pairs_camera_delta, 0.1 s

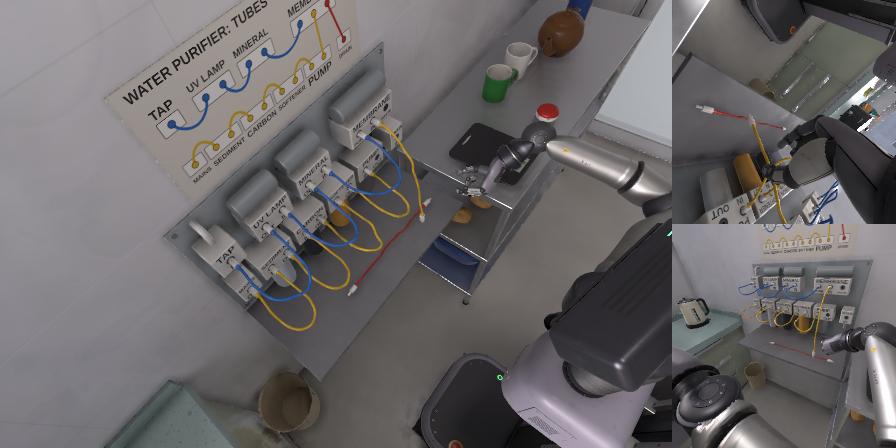R 317 -109 953, -79 -6 62, -6 100 3, 16, tips 13 19 105, 13 60 105, 5 36 63, -8 34 56. Base. Camera 1786, -15 -51 -85

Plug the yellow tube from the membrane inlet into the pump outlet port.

position x=-2 y=+22 z=+21 rotation rx=-9.4 ry=+6.0 rz=+5.7 grip=+1 thumb thumb_x=+0 thumb_y=+0 thumb_z=+0 index index_x=-1 index_y=+0 index_z=+0 middle middle_x=+0 middle_y=+0 middle_z=+0 ring ring_x=+0 ring_y=+0 ring_z=+0
